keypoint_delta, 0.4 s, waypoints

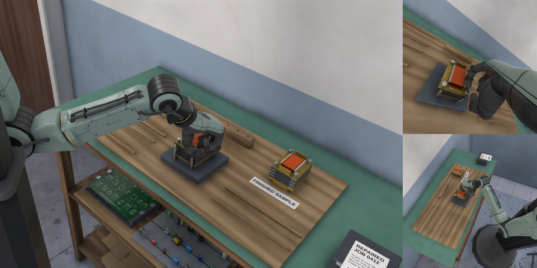R 50 651 798, 1 100 1, 83 -1 56, 0, tips 10 44 128, 35 68 130, 8 53 84, -13 50 75. Base. Camera 744, 5 59 80, 100 -9 0

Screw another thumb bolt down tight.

R492503505499500498499501499t510509498i494490497m500500500r500500500 B500500500
